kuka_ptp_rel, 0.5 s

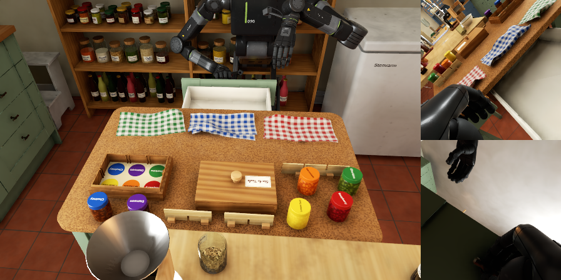R joints -2 41 -49 119 -104 -54 118, 399 -135 765, 93 16 -34, 34 6 94, 6, tips 13 36 124, 21 59 124, 4 56 123, -12 56 122, -28 58 109. L joints 86 33 -59 120 53 -97 58, 492 74 957, 8 -2 -100, -96 26 -9, 55, tips 15 -12 125, 21 -82 126, 4 -82 126, -13 -83 121, -27 -85 109. Torso joints 191. Base. Camera 1715 -55 1590, -75 -10 -66, -11 99 -3

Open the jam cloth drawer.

R: GRIP(22.2)
R: SET_thumb({thumb_x 1.6, thumb_y -11.5, thumb_z 1.2})
R: SET_index({index_x 0.2, index_y 6.9, index_z 1.1})
R: SET_middle({middle_x -0.1, middle_y 8.8, middle_z 2.2})
R: SET_ring({ring_x 0.0, ring_y 8.5, ring_z 0.0})
R: SET_little({little_x -0.2, little_y 10.2, little_z 0.0})
L: PTP_REL {A1 -0.01, A2 -0.01, A3 -0.01, A4 -0.06, A5 0.00, A6 0.03, A7 -0.04}
